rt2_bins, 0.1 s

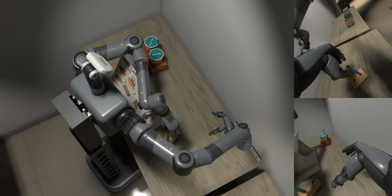R 451 -420 218, -41 59 -70, 83 56 -1, 96, tips 17 -13 122, 29 104 124, 6 107 125, -18 107 121. L 243 -297 218, -2 -1 -100, -11 99 -1, 33, tips 17 -22 124, 26 -72 125, 6 -72 125, -15 -72 121. Base. Camera -148 -685 1792, 24 35 -90, 77 -64 -4

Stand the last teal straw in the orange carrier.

0 128 128 128 128 128 128 0 128 128 128 128 128 128 128 128 128 128 128 128 128 128 123 128 128 128 166 128 128 128 128 128 128 128 128 128 128 128 128 128 128 128
